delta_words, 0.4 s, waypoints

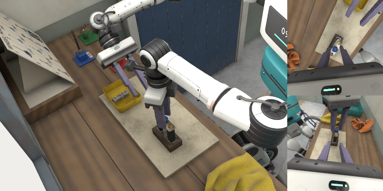R -112 722 689, 45 62 -65, -82 0 -57, 36. L -41 750 585, 0 100 0, 32 0 95, 40. Camera 876, -10 73 67, 99 14 0

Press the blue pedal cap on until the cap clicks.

R right 0 tipaway 0 L right 11 up 36 near 4 tipaway 2 tipleft 6
